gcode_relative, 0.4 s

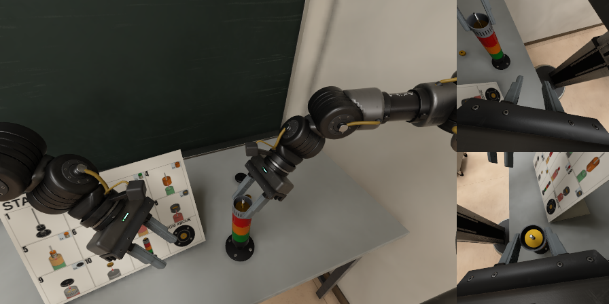R 417 -149 219, -10 63 -77, 99 14 0, 49. L 349 39 241, -32 -56 -77, -87 50 0, 40. Base. Head -17 41. Camera 131 -24 658, 72 -22 -66, -29 -96 0

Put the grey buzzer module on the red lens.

T1 G91 G1 X-0.2 Y-0.3 Z-1.9 A0.3 B-0.1 C-5.3 S42.0
